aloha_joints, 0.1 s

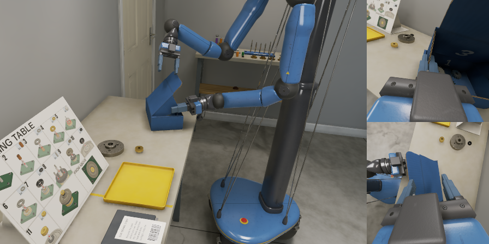R joints -12 22 98 37 -103 -78, 547 13 254, 6 60 -79, 97 16 20, 69. L joints -33 -10 82 -98 -45 112, 518 120 102, 97 21 -13, 22 -97 5, 6. Torso joints 816. Base. Camera 590 1351 666, -9 -89 -45, -100 7 6
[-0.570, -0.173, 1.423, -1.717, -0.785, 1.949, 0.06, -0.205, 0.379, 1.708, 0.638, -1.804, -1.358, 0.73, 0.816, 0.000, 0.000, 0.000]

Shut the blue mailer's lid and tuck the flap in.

[-0.571, -0.171, 1.421, -1.716, -0.787, 1.948, 0.01, -0.201, 0.366, 1.641, 0.637, -1.770, -1.375, 0.73, 0.815, 0.000, 0.000, 0.000]
